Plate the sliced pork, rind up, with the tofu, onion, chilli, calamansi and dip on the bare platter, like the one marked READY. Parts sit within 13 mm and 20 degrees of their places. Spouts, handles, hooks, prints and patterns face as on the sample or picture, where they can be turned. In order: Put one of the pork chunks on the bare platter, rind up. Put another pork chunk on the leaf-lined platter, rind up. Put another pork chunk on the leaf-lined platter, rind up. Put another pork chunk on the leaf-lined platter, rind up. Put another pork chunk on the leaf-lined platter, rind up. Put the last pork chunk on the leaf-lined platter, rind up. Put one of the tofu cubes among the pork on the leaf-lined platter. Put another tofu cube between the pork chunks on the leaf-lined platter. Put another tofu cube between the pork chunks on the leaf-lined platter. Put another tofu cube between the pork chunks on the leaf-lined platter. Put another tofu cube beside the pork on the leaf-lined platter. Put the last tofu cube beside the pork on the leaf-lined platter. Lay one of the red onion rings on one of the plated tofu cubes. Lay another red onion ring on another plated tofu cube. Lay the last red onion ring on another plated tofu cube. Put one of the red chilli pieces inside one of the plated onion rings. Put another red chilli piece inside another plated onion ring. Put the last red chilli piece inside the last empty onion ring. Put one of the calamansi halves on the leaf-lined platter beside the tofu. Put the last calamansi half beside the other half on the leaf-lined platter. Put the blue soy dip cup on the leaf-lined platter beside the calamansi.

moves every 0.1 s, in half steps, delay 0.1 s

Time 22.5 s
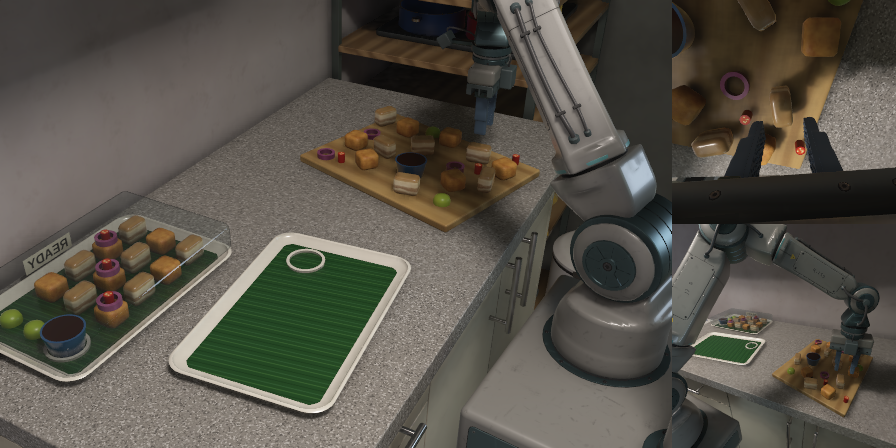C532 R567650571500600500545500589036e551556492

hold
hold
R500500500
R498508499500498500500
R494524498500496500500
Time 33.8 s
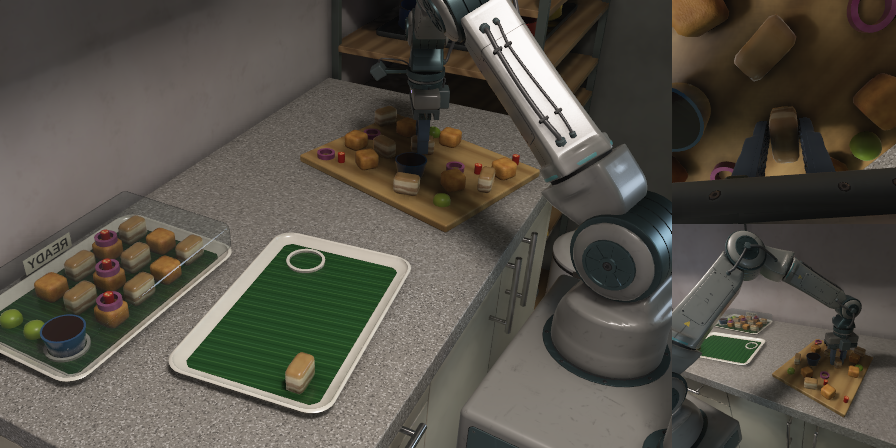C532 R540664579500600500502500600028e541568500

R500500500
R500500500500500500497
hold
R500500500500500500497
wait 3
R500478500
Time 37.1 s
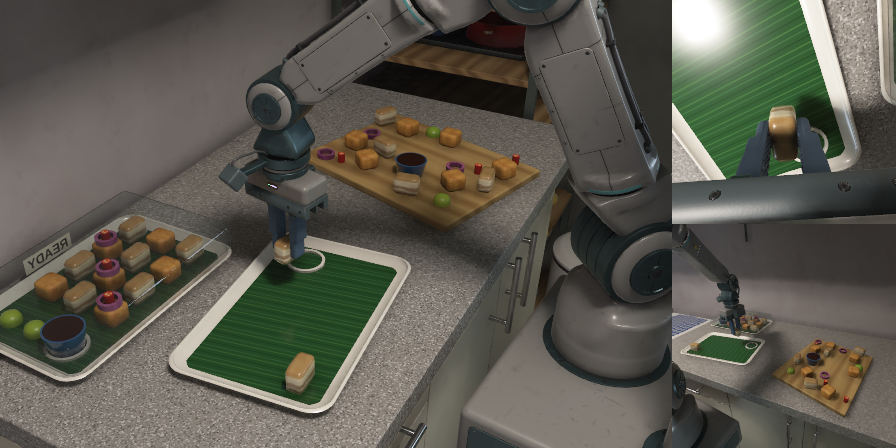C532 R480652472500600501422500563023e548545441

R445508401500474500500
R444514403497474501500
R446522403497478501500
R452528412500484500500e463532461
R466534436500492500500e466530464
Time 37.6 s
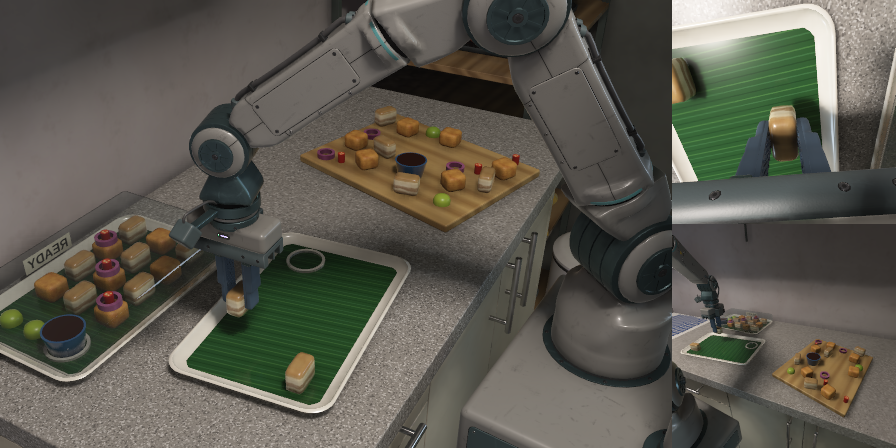C532 R466655446500600500410500544023e540550433

R480534463
R490522486
hold
hold
hold
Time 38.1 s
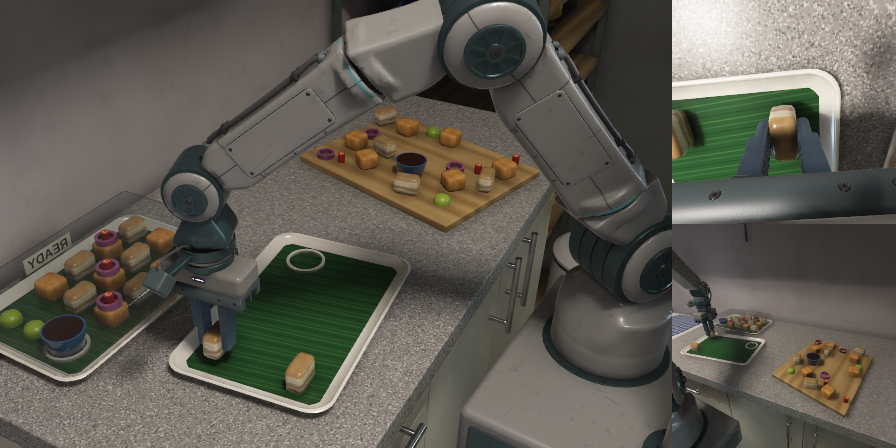C532 R461661436500600500409500540023e534555428

hold
hold
R499508502
R499518504
R499522502500498500500
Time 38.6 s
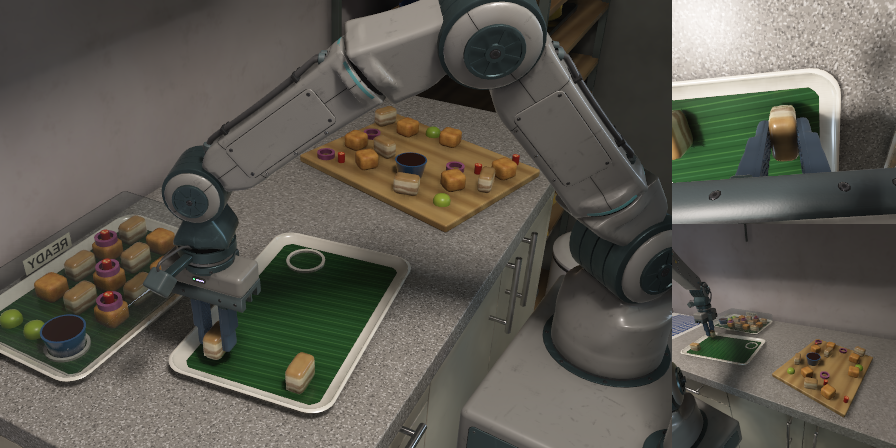C532 R461662437500600500409500541023e534555428

R500516500
R502508501
R500504500500500500511
R500502500
hold
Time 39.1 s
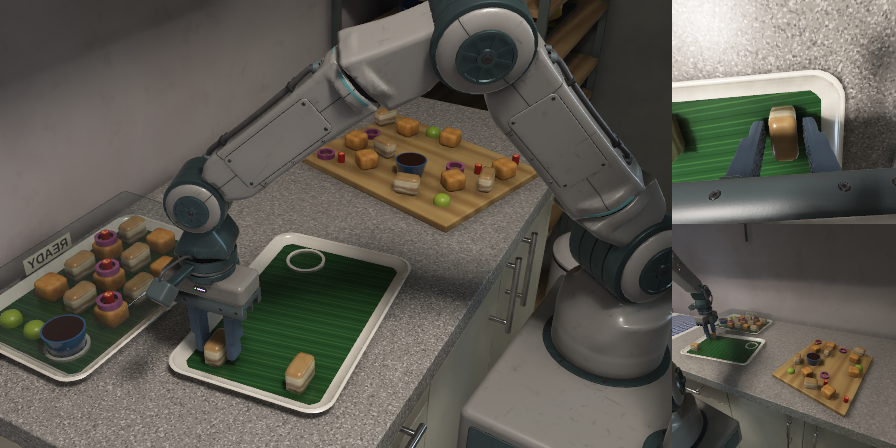C532 R461665437500600500408500540034e532556428

hold
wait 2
R500480500
R504462506500502500500
R521450529500506500500
R539454557500510500500
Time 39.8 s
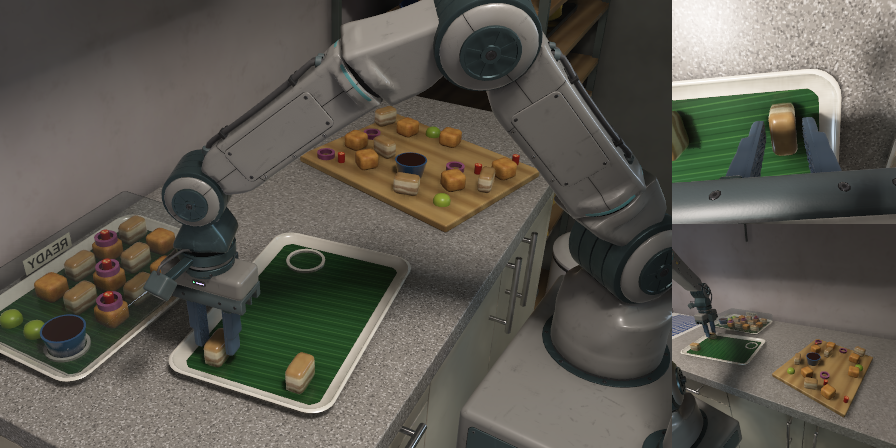C532 R461662437500600500408500540034e534555428

R550464578500522500500
R554478584500532500500
R554490584500536500500e532478523
R555494582500536500500e527482519
R553496581500538500500
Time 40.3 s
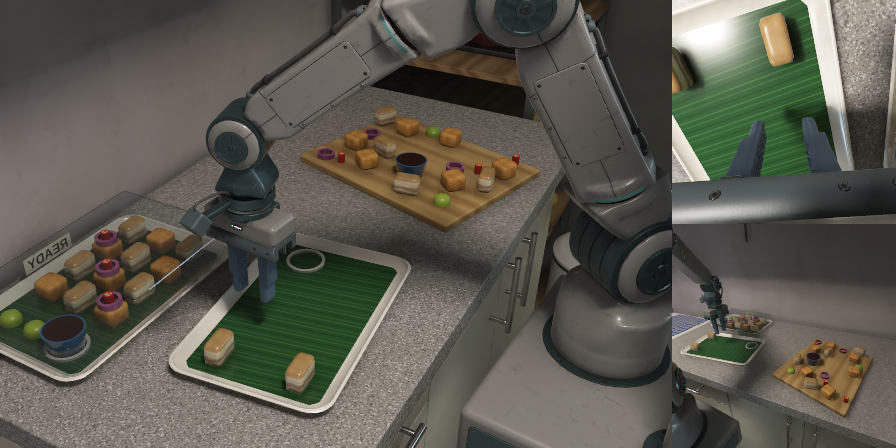C532 R473654455500600500419500558034e544547436

R553496581500538500500
R553498581500538500500
R553498581500538500500
R553500581501538498500
R553500581501538498500
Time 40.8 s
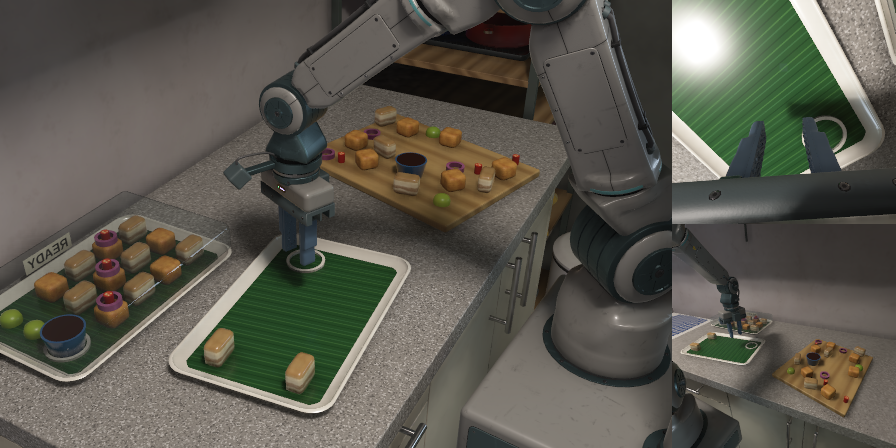C532 R487653476499600500443500582034e550543442

R553500581500536500500
R553500581500536500500e502500518
R553500581500538500500
R551500581501538498500
R553500581501538498500
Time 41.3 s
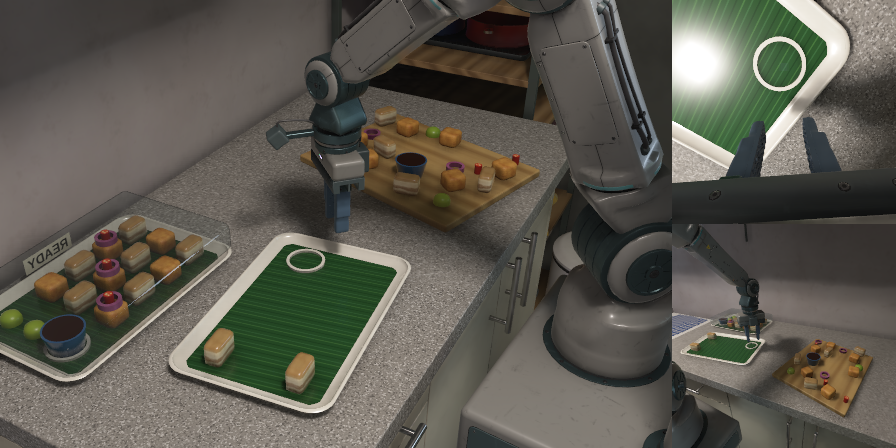C532 R500653497500600500473500596034e552543448

R553500581502538501500
R553500581502538501500
R553500581500538500500
R551500581500538500500e476514530
R551502581500536500500
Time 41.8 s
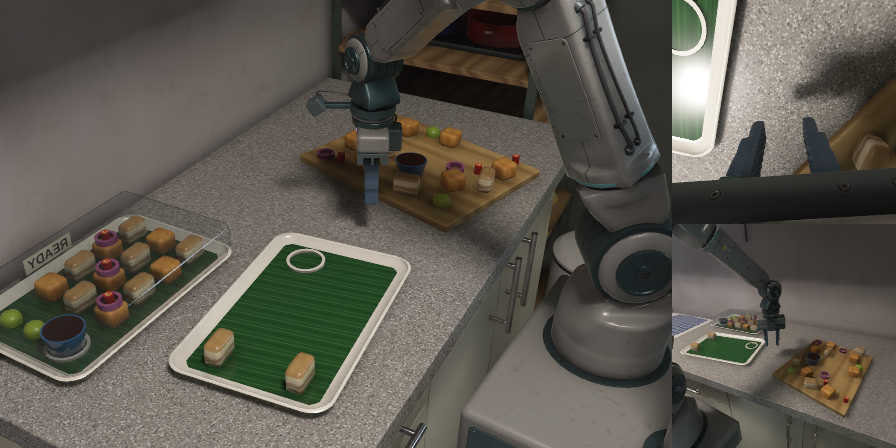C532 R514653518500600500507500600034e550544456

R553502581501532498500
R553502581501528498500
R545504568500518500500
R532506546
R515504523502502501500
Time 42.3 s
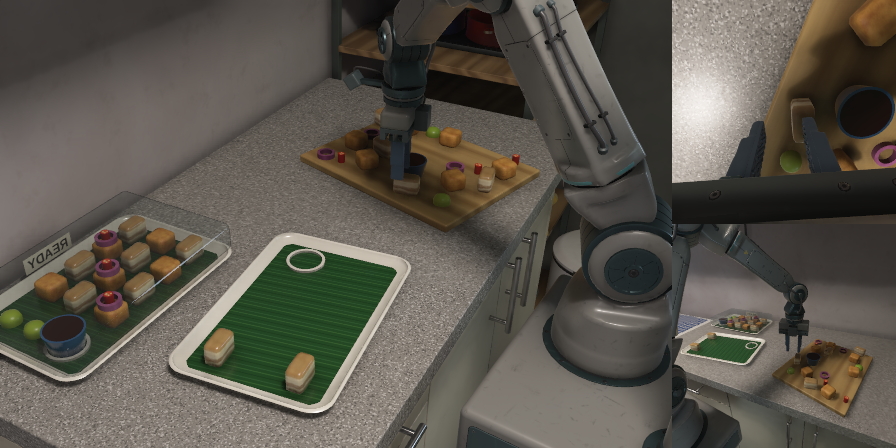C532 R527654539500600499533501594034e545548466

R504502508
hold
hold
R503514499
R503526497500502500497
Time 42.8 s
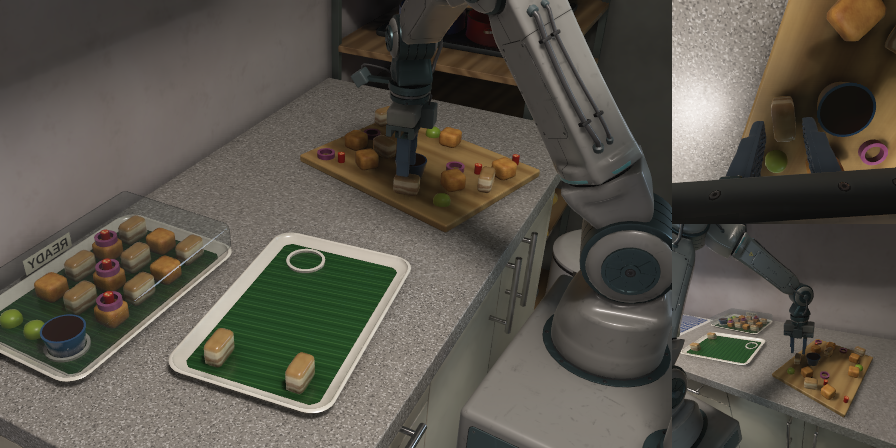C532 R529655542500600500534500594034e545549468

R501538498
R500540500500502500500e477518511
R500532500500500500497
R500520500
R500508500500500500500
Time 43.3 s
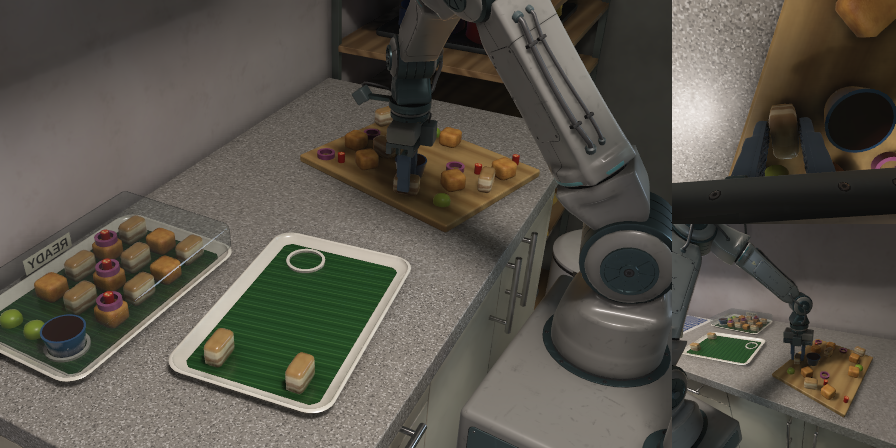C532 R529663541500600500535500594028e541552471

hold
hold
R500500500500500500497
hold
R500500500500500500497
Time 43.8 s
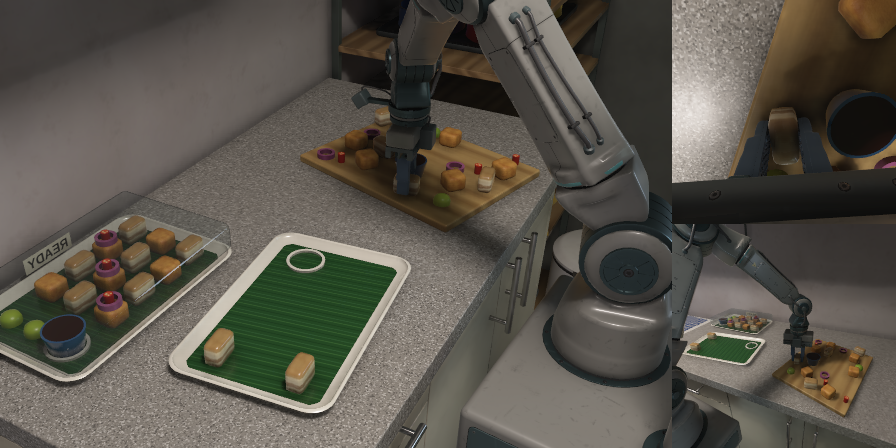C532 R529664541500600500535500594025e540553471

hold
R500500500500500500497
hold
hold
R500480500
R500460496
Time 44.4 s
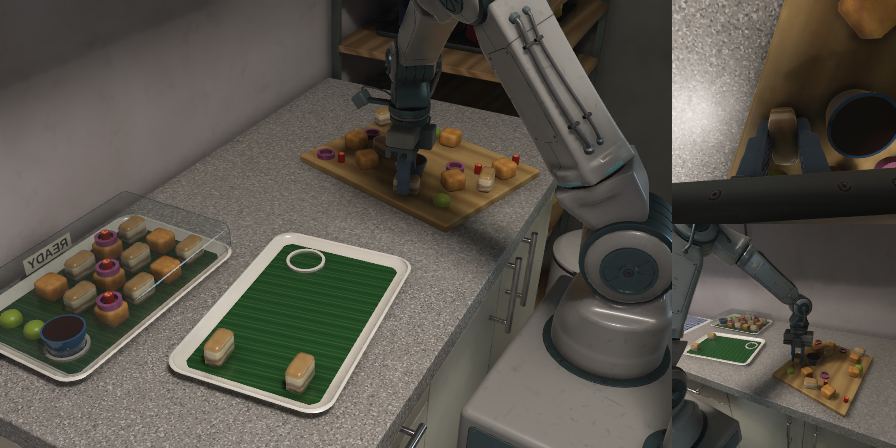C532 R529664541500600500535500594023e540553471

R489444477500498500500
R477442453500492500500
R464458431500480500500
R461480422500470500500
R459494421500464500500
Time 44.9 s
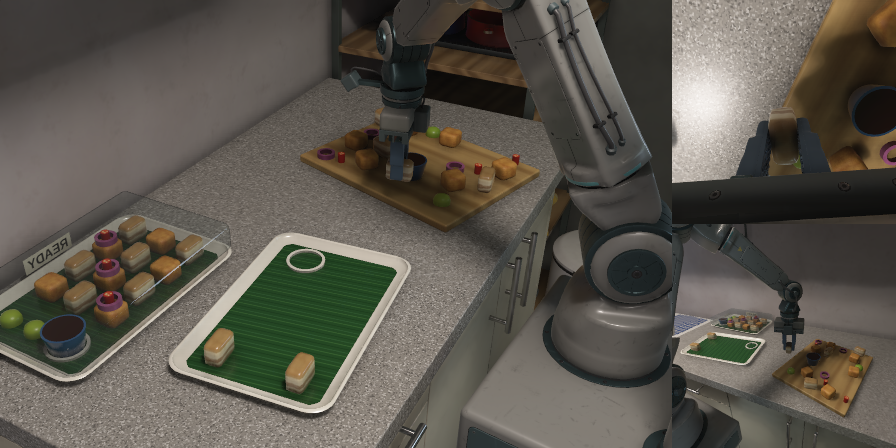C532 R524652531500600500526500597023e548546462

R460498423500462500500e524484464
R462500424500462500500e521488467
R462500424500462500500
R464500425498462499500
R464500425498462499500
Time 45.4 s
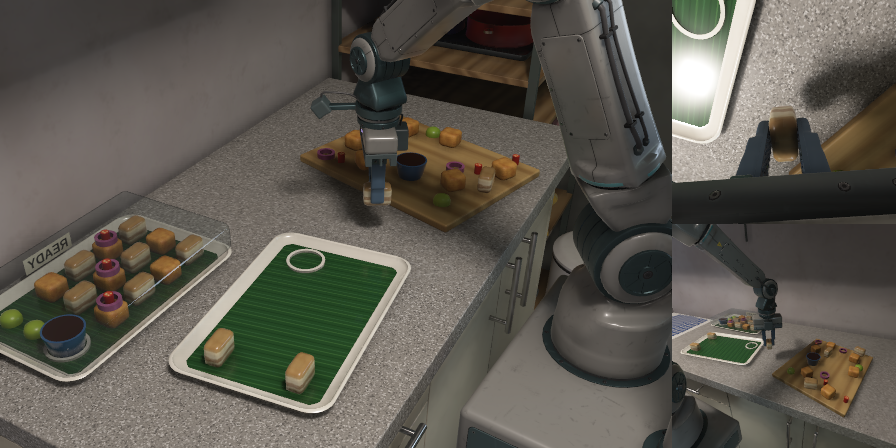C532 R514652511500600501493499600023e555542453

R461502426500462500500
R461500426500462500500
R462500424498462499500
R462500424498462499500
R462500424499462502500
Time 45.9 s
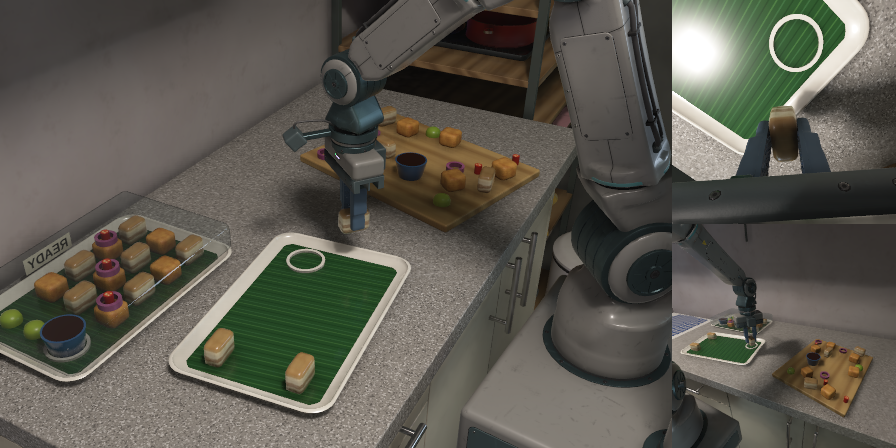C532 R504652491501600500459500591023e559540448

R462500424499462502500e500500477
R464500425500462500500
R462502424500462500500
R462502424500462500500
R461502426500462500500
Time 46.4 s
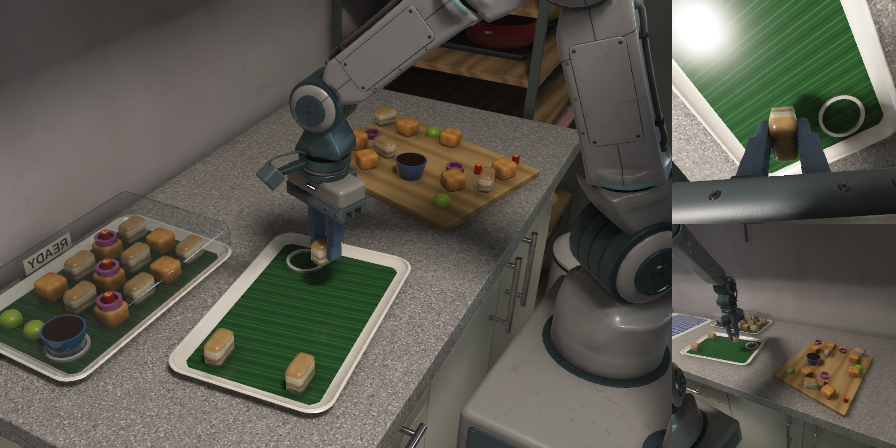C532 R494652472500600500431500572023e559540443

R462502424500462500500
R462504424498464499500
R461506422498466499500
R458510423500470500500
R467514434500480500500
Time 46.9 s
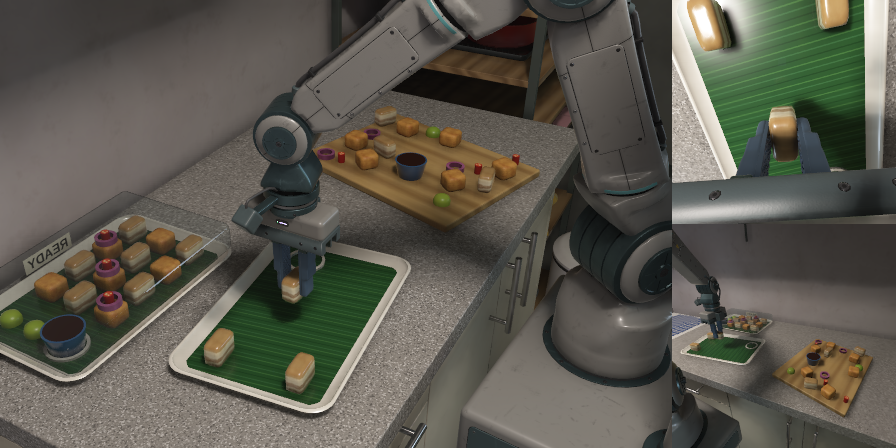C532 R484653452500600500412500547023e554542438

R476514455499490502500
R489510479
hold
hold
hold
R500512500e493504491
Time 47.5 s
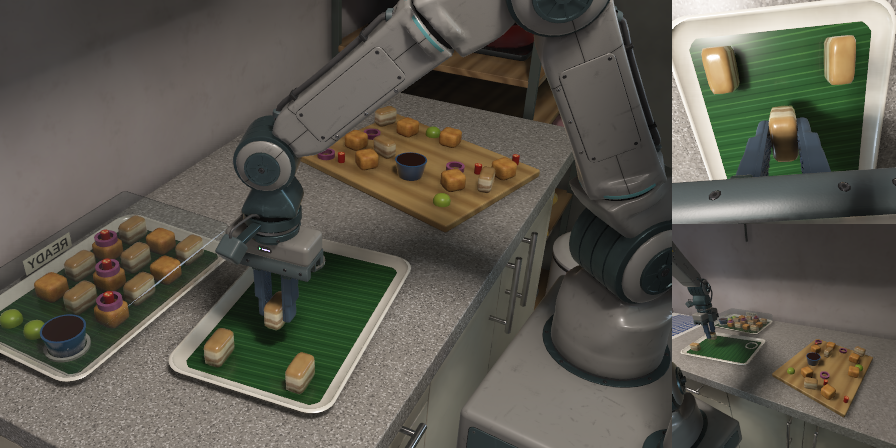C532 R480656444500600500408500540023e550544434

R501526498
R499540497
R498544499
R500538500
R500524500500498500500
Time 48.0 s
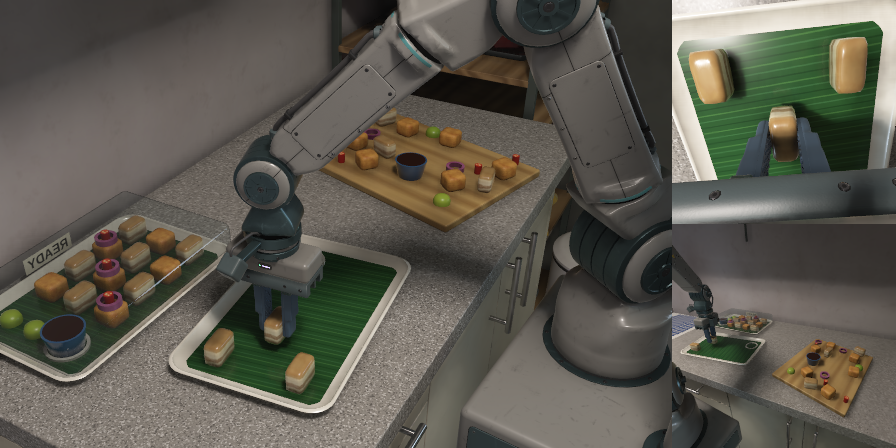C532 R480663443500600500409500540023e546547432

R500512500
R500506500500500500511
hold
hold
hold
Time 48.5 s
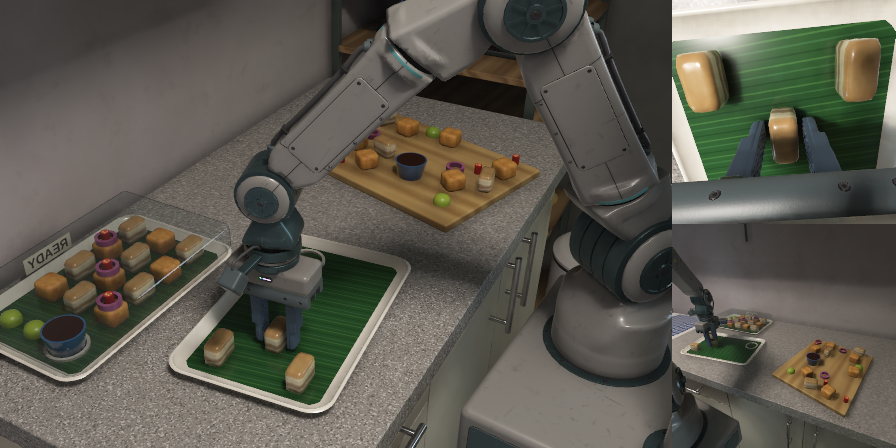C532 R480666443500600500408500540034e543548432

hold
hold
R502478501
R502458507
R510444536500504500500
R519448569500510500522
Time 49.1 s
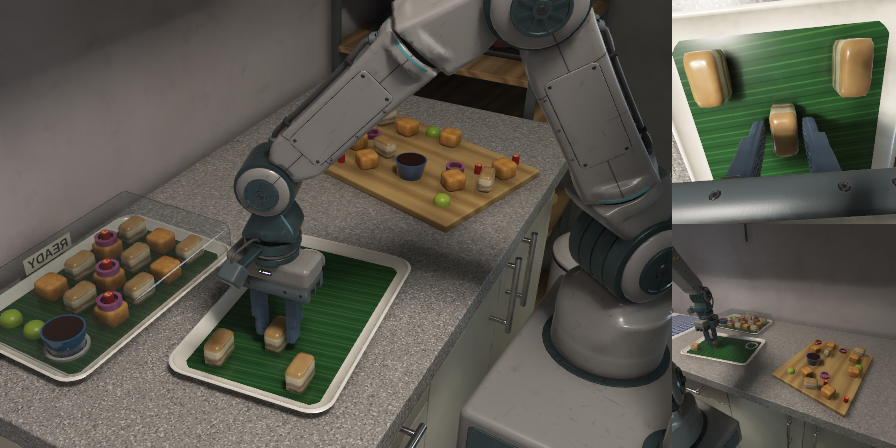C532 R480662444500600500408500540034e546546433

R526460593498520499500
R527476601498530499500e517490528
R525488601500536500500e506496524
R525494594499538502500e502498522
R526496593499540502500
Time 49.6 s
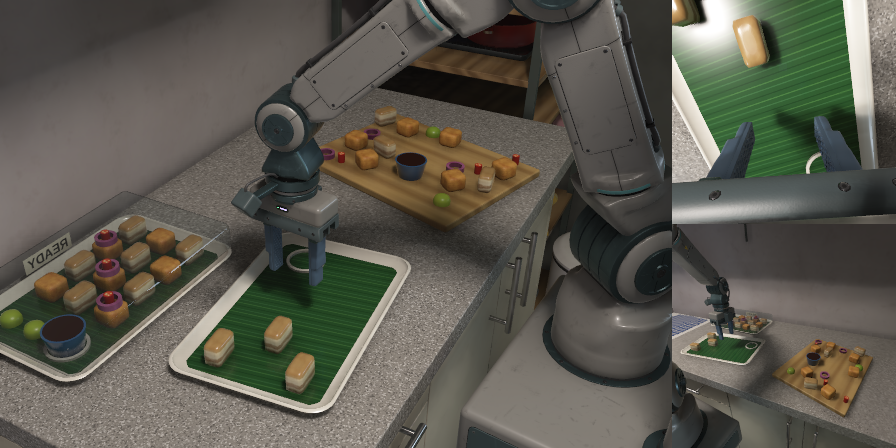C532 R485654466500600499418500557056e552543440

R526498593499540502500
R524500592499540502500
R524500592499540502500
R524500592499540502500
R523498594499540502500
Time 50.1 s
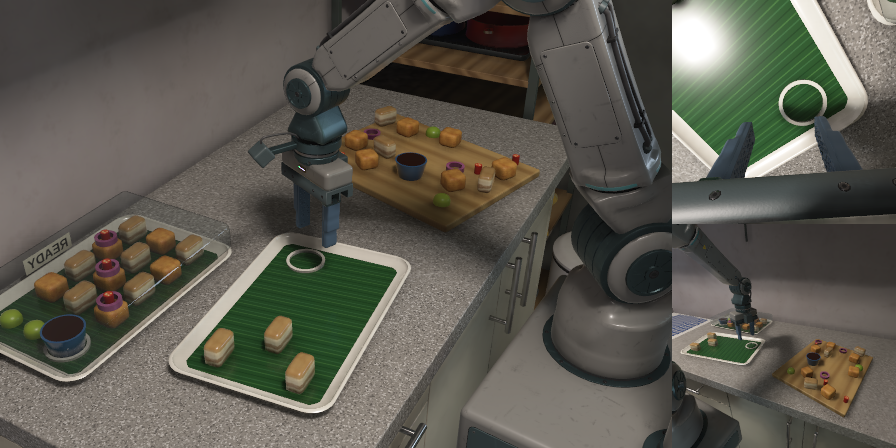C532 R492653489497600498443500582056e551543447

R521498593499540502500e474514524
R524500592499540502500
R522500591499540502500
R526500593499540502500
R524500592501540503500
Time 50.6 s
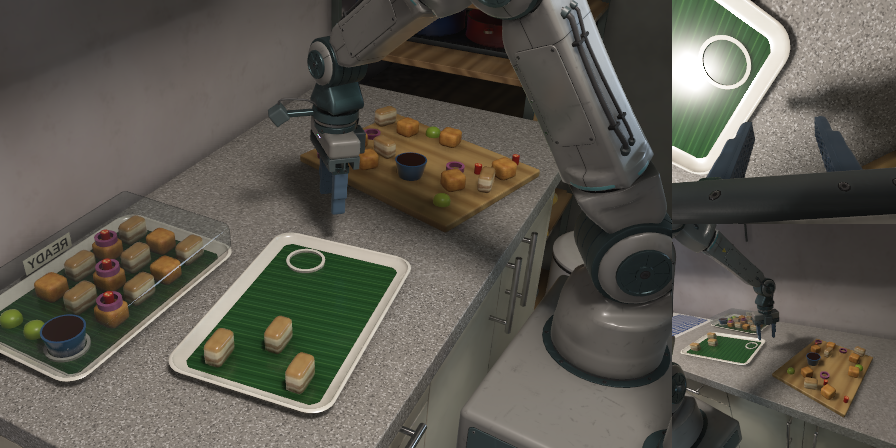C532 R498653513495600499476500597056e545547455

R522500591501540503500
R524500592501540503500e468526539
R525500594501540503500
R524500592501540503500
R524500592501540503500
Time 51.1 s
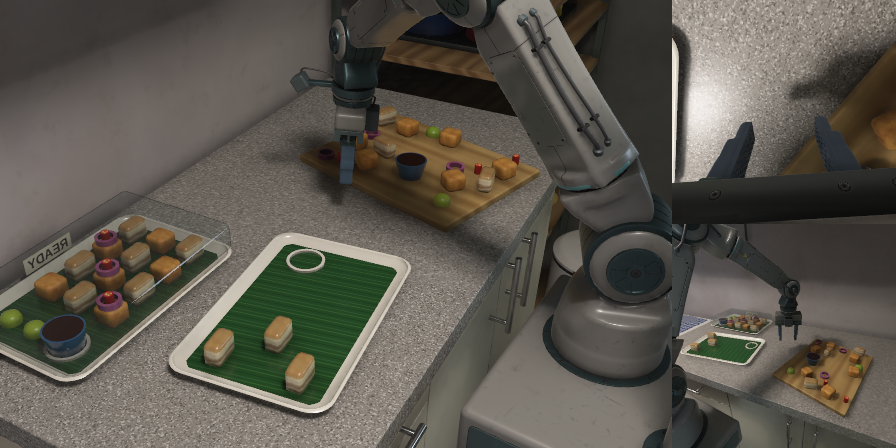C532 R504653537493600501512500599056e538552465

R523500594502538501500
R523498594502538501500
R524498592501540503500e480540554
R526500593501540503500
R523500594501540503500
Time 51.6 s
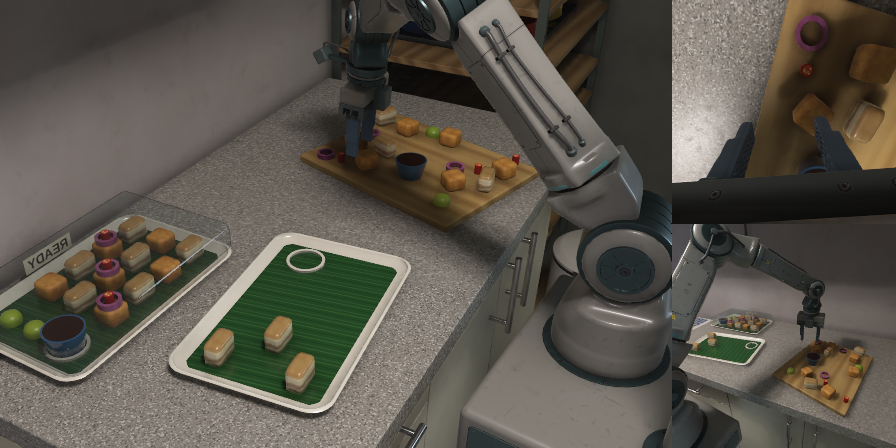C532 R510653561493600504546500589056e533561479

R523500594504540501500
R525500594504540501500
R524500592503540503500
R525502594503540503500
R526502597502540501500e512564573
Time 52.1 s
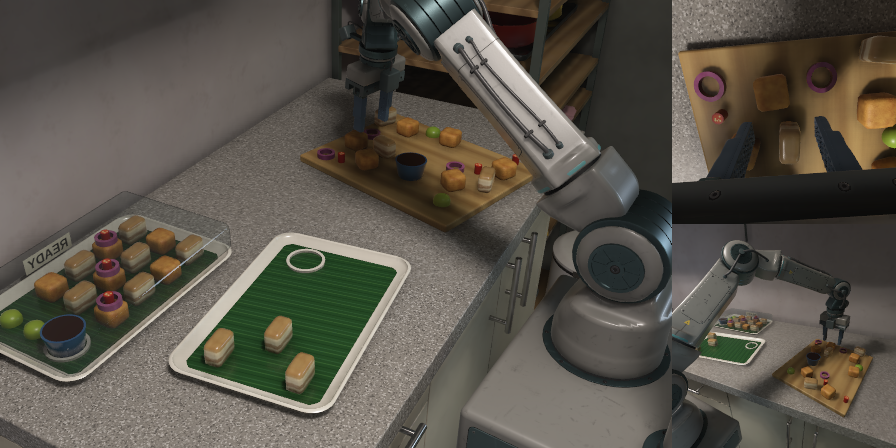C532 R516653586493599508574500567056e532573496

R524502603502534501500e521574582
R524504603502526501500e537580590
R524506586502516501500
R516506559502508501500
R506502530
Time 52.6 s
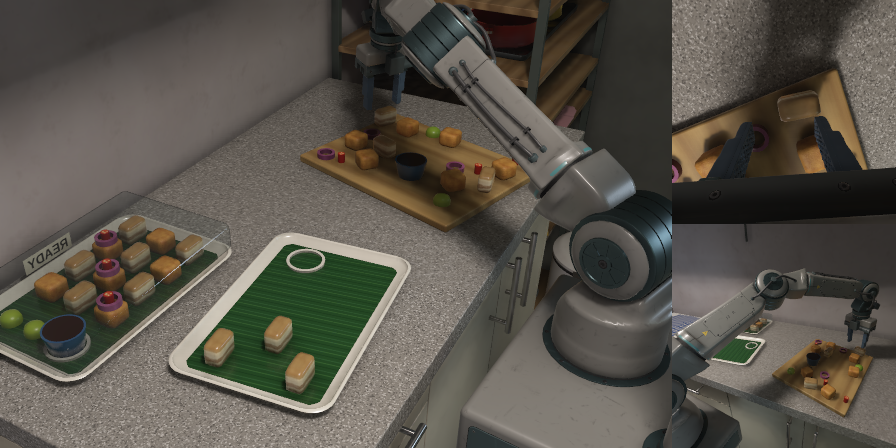C532 R523654610495599510589500545056e539592517

R502500511
hold
hold
R501512496500488500500
R502526494500480500497
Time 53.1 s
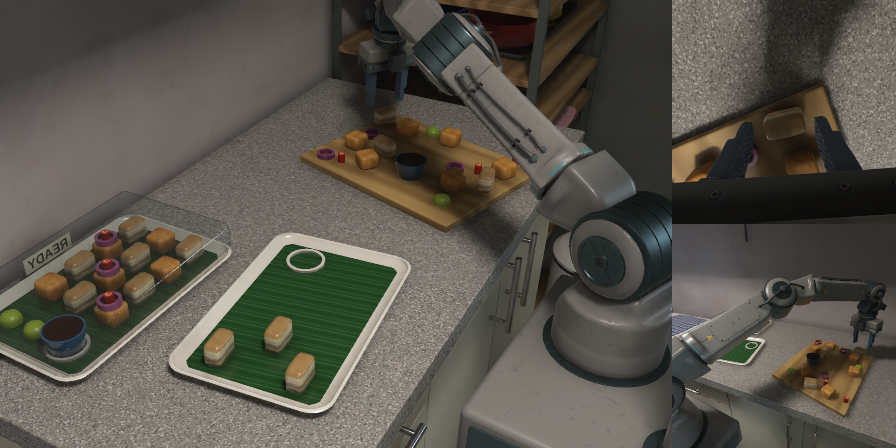C532 R524654614495599511590500544056e542596521

R501536496500482500500
R501540498500490500497
R500534500500494500500
R500522500
R500510500
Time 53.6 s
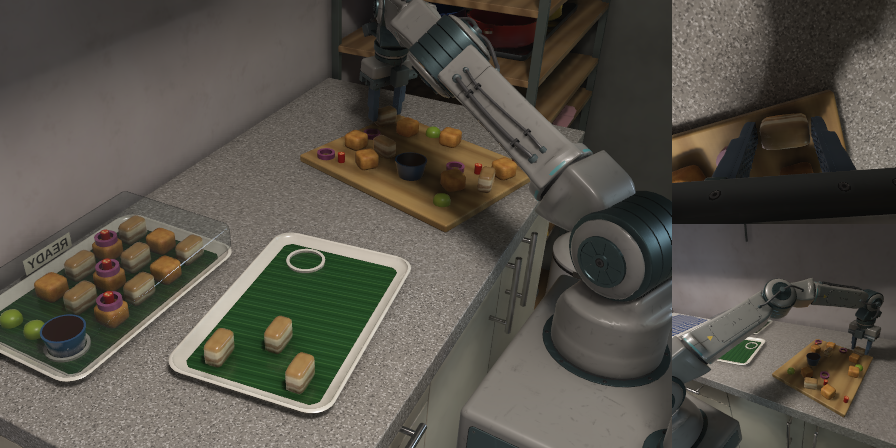C532 R524662614494599510584500554050e541597521

hold
hold
R500500500500500500497
hold
R502500501500500500497
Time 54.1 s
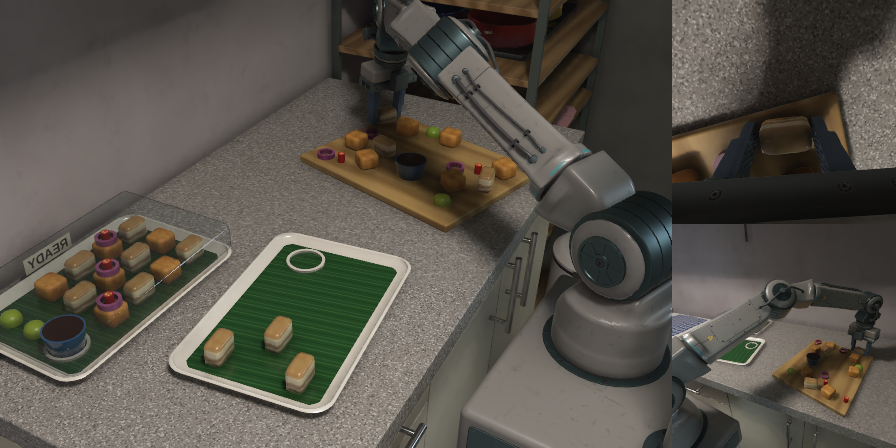C532 R524664614494599510584500555047e541597521

hold
R501500498500502500497
hold
R500500500500500500500
hold
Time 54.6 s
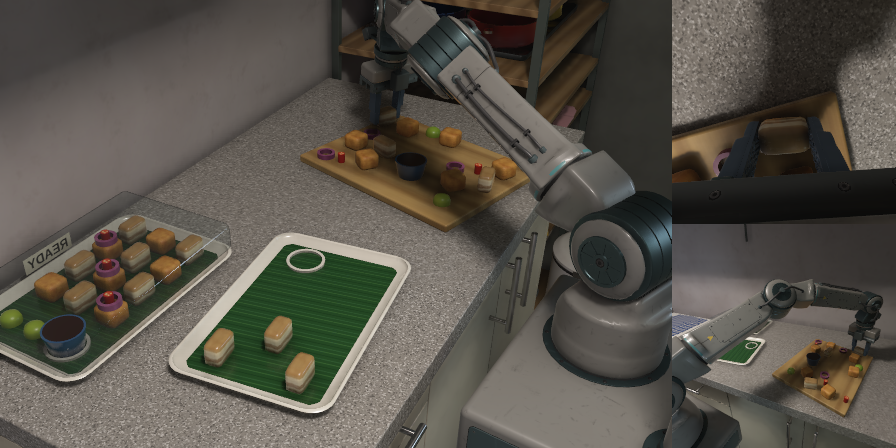C532 R524664614494599510584500554043e541597521

hold
hold
R500478500
R498458493
R489442466
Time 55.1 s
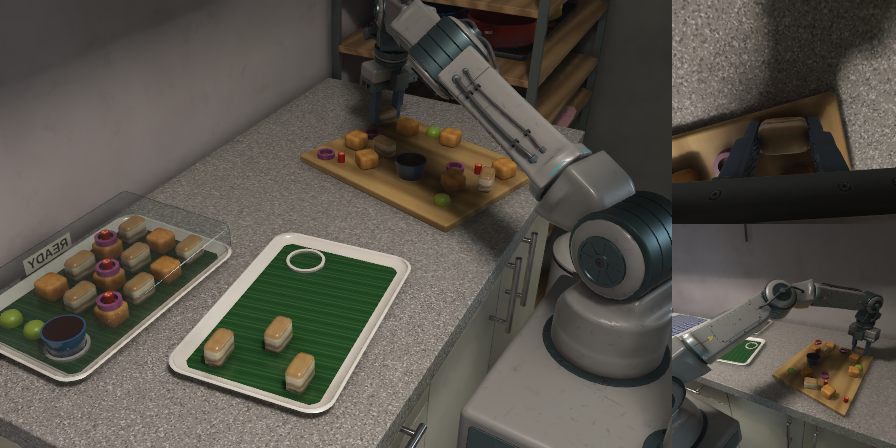C532 R524663614494599510584500554043e541597521

R476444433500498500500e462432435
R466458407500492500500e452422412
R464476395500490500500e455424402
R464492389500488500500e464430401
R462496388500486500500e474438403
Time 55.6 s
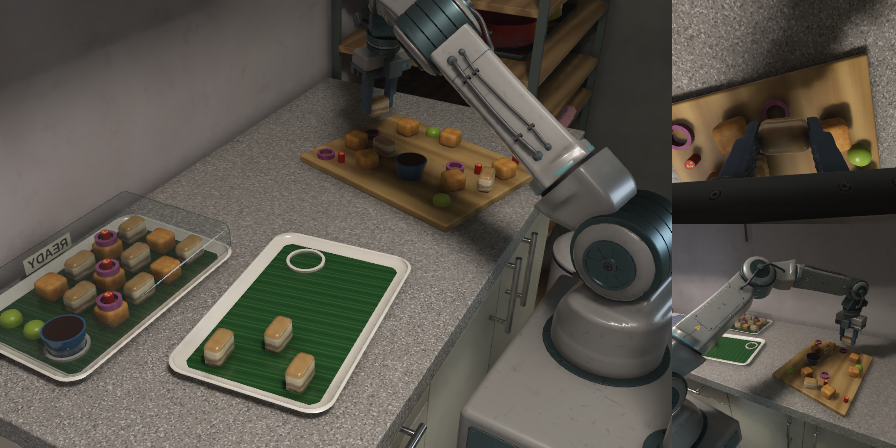C532 R518651597493599510582500558043e533580504

R461500387498486499500
R462498388498486499500
R462500388498486499500
R462500388500486500500e500456415
R462500388500486500500e501462415
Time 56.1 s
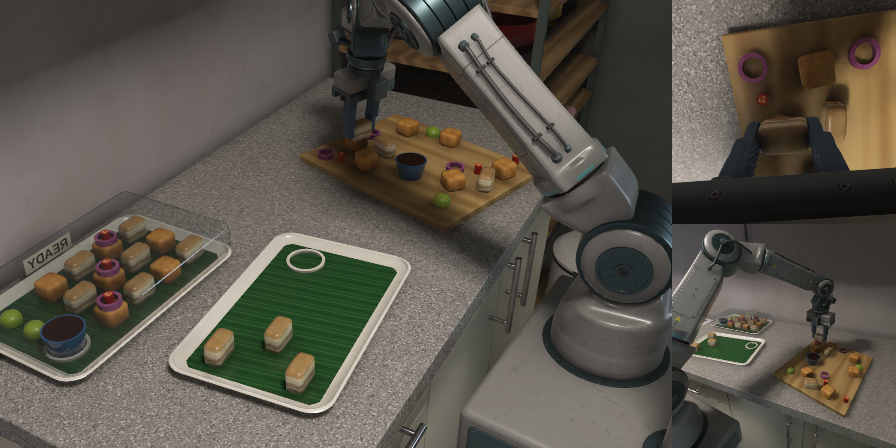C532 R508651568491599509574500567043e529565480

R462500388498486499500
R462500388498486499500
R462500390500486500500
R460500389500486500500
R462500388498486499500e519476430
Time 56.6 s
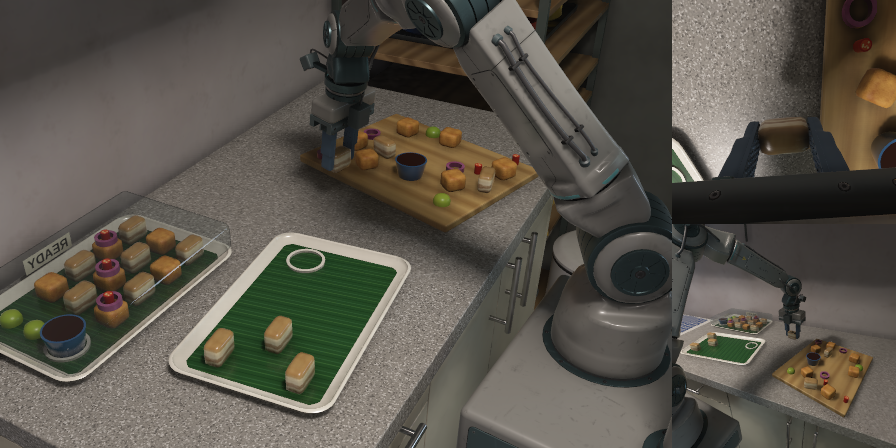C532 R498651539490599508565500576043e532555459

R462500388498486499500
R462500388500486500500
R462500390500486500500
R462500390500486500500
R460500389498486499500e520494446
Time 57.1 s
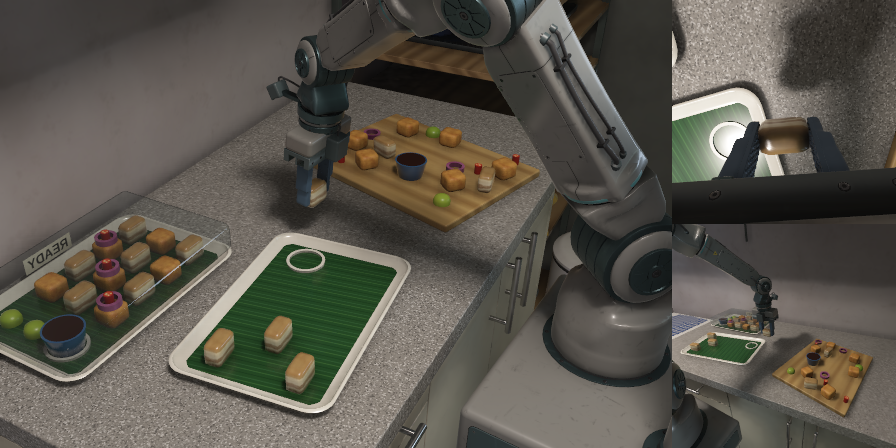C532 R488651510490599507555500584043e539550443

R461502387498486499500
R462504388500486500500
R462504390500486500500
R464506391500488500500
R463510397500490500500e502508454
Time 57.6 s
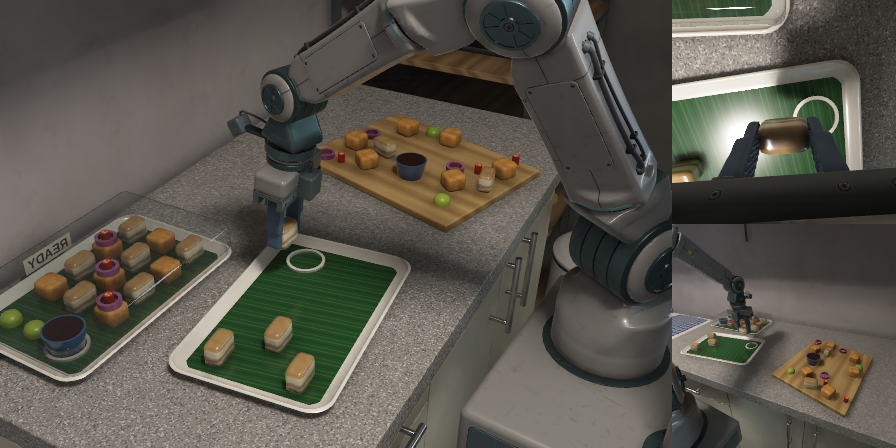C532 R478652481489599506544500590043e544548430

R472516419e496512460
R480516446e493512472
R491510473e496506488
R497504490e499502497
Re499500502
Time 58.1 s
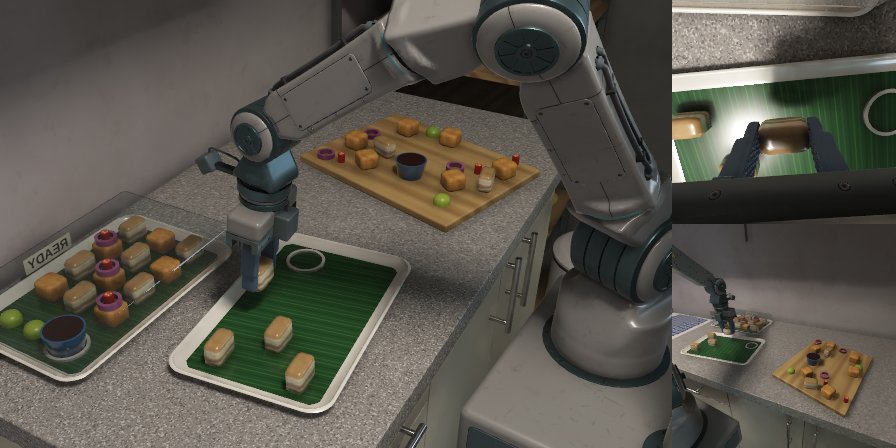C532 R472655463489599505540499592043e543551422

hold
hold
hold
R499512502
R497526503
R494540504
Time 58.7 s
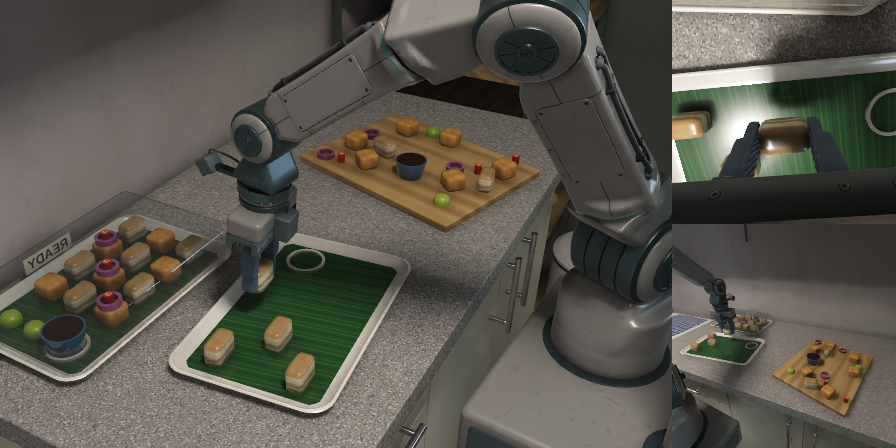C532 R472656463489599505540500592043e543551422

R494546504
R499538504
R500524500
R501512498
R500506500500500500511
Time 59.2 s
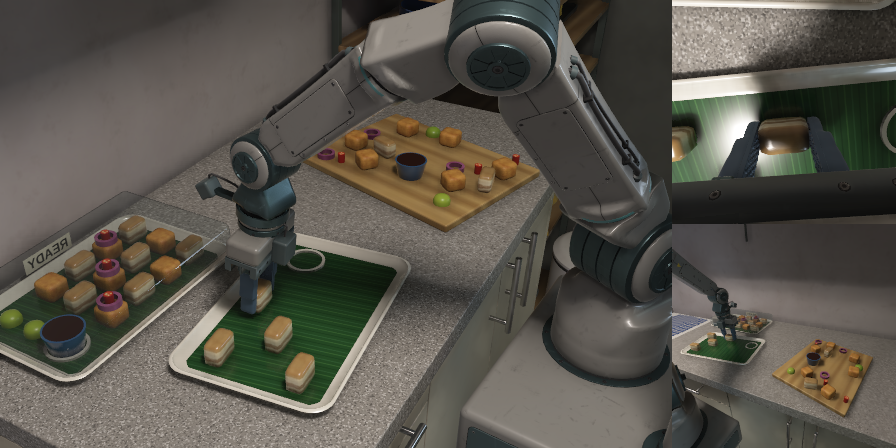C532 R471665464489599505540500592043e537555422

hold
R502500501
hold
hold
hold
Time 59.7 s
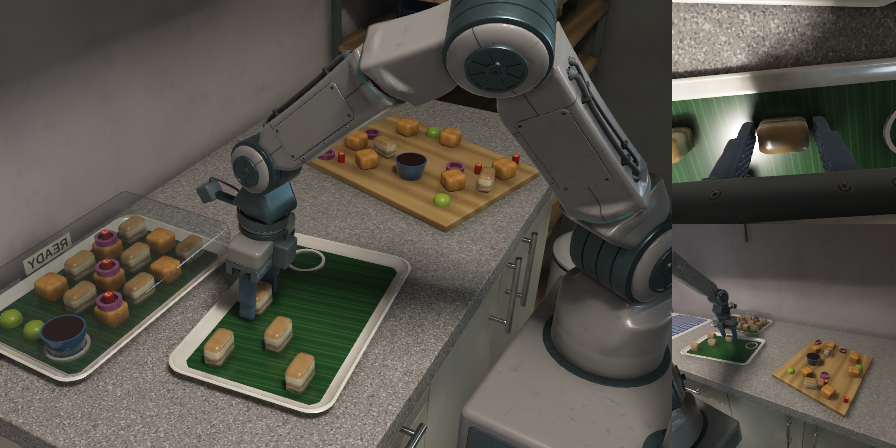C532 R471666463489599505540499592054e537555422

R500480500
R504458506e523484500
R529446526498504499500e537472509
R555450548498512499482e548466520
R574464566498522499500e546466525
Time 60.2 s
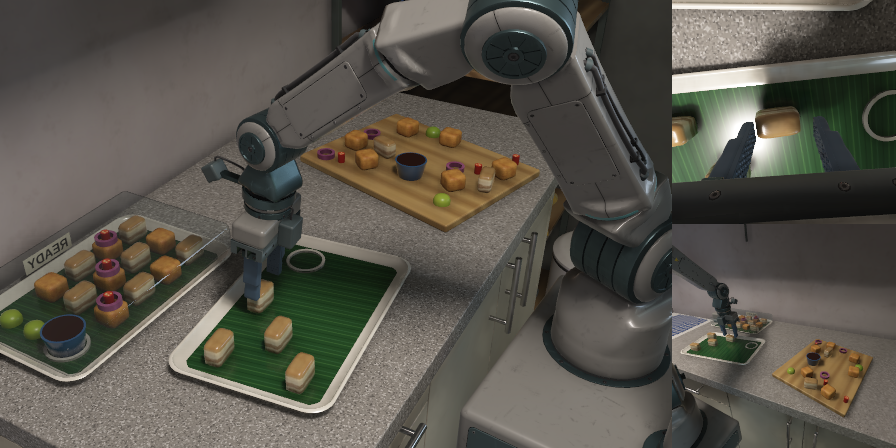C532 R475658467490599505542500591054e541552423

R581478570499532497500
R581488570499538497500
R579494570499540497500
R581496570499540497500
R581498570498540495500e508494518
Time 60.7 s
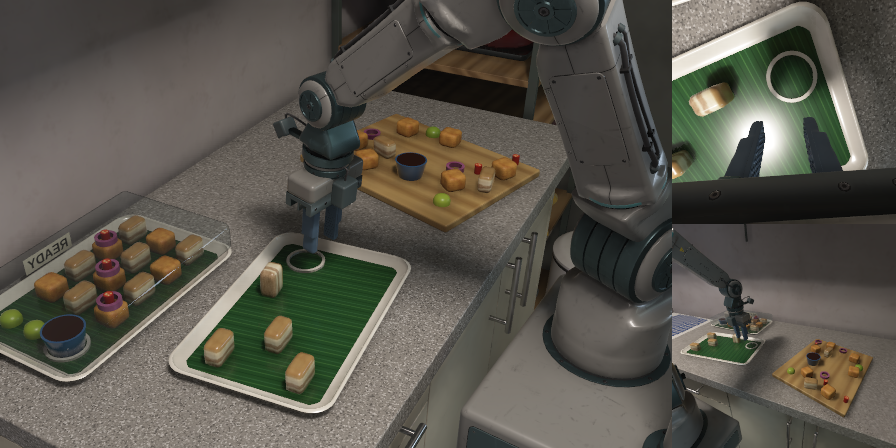C532 R495654484492600506567501574036e551545430

R579500570497540497500e502496518
R579500570497540497500
R579500568499540497500
R579500570499540497500
R579500568496540499500
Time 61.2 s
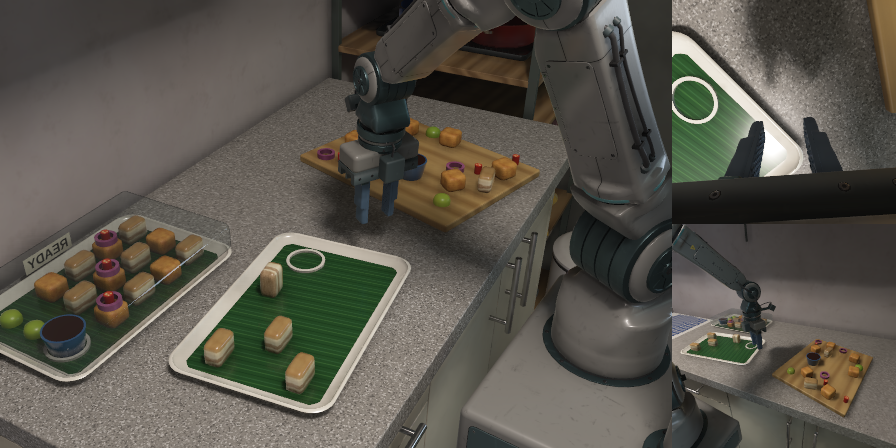C532 R516653502497600506589500546036e552543436

R579500570496540499500e482506532
R579500570498540499500
R579500570499540497500
R579500568496540499500
R579500570496538499500
